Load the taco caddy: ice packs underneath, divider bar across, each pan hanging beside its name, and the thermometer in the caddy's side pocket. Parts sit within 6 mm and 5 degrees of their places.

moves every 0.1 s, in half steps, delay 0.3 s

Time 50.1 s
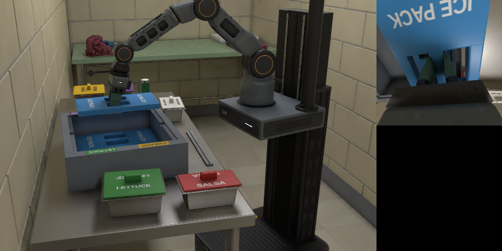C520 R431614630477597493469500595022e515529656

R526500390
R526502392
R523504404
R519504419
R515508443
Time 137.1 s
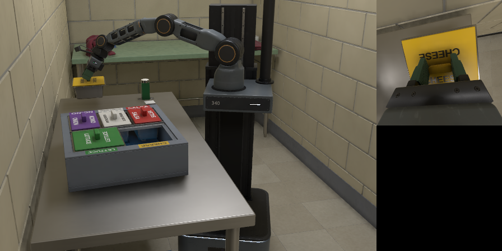C520 R370619768446584488478500597048e475557752

R539426421500498500500
R544436414
R547450408
R549462404500498500500
R551470402
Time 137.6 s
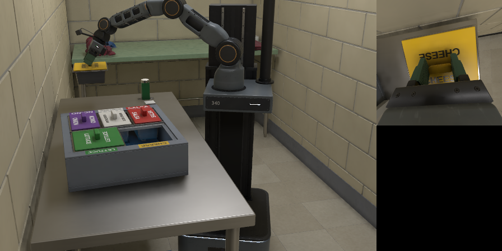C520 R380596750446583488477500597048e486533741

R551474402
R551482402498498500500
R551486400
R551492400500498500500
R551492400
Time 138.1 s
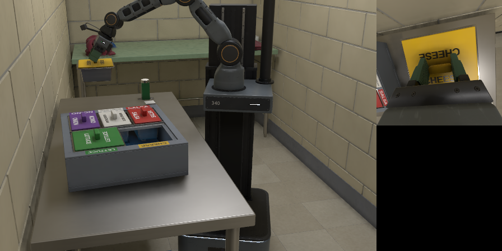C520 R393590725446583487476500597048e499520731

R551496400500498500500
R551494400
R551496400500496500500
R551496400
R551496400
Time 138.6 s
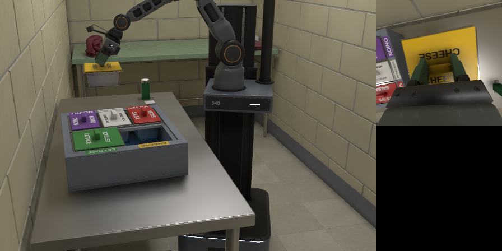C520 R406589699446583486475500597048e508515722

R551496400
R551496402498498498500
R551496400
R549494400500498500500
R551496400
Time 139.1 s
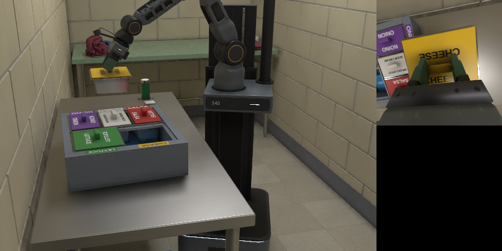C520 R418589675446583486474500597048e513513716

R551496402500498500500
R551496402
R551496400498496500500
R551496400
R551496402
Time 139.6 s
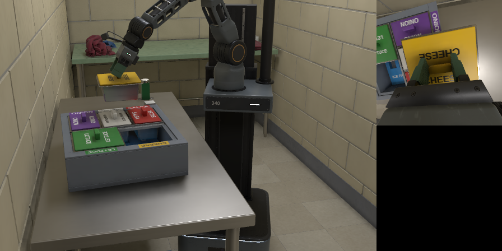C520 R432589647447584485473500596048e517515705

R551496402500498500500
R551498400
R551500400
R551502400500498500500
R551504402
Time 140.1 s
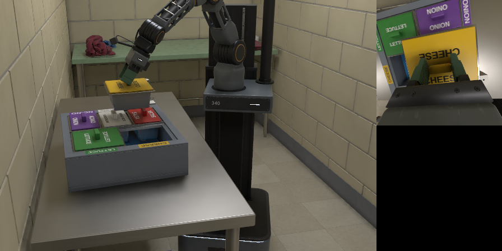C520 R444589623448584484471501596048e518519696

R549508406
R546512414498498502500
R537518427498496502500
R527522446
R517522467
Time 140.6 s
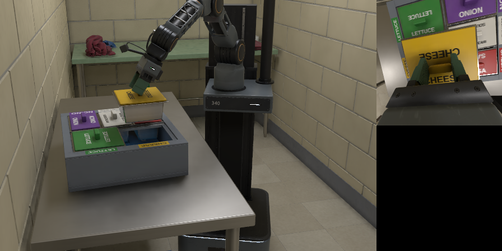C520 R457592597448584484471500596048e519529680

R509518485
R504508496
hold
R500496500
hold
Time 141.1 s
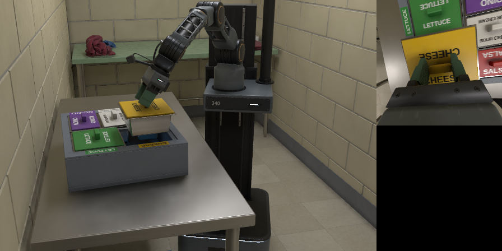C520 R463598587448583482469501595048e520538671

hold
R502494502
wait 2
R502496500
hold
R502504500
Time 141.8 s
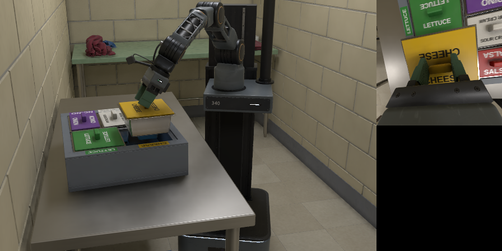C520 R463598587448583482469501595048e520538671

R502518502502500500500
R502534502504500500500
R502548502504500500500
R502554502504500500500
R502552502504500500500
R502540502504500500500
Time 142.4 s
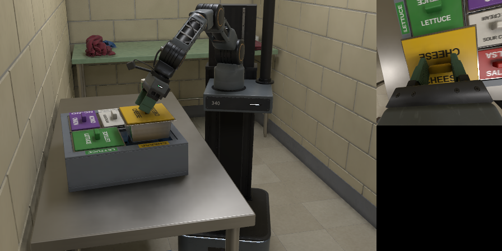C520 R463604586447583484469499595048e520540670

R502530502
R502520502502500500500
R502514502502500500500
R502508500
R502504498
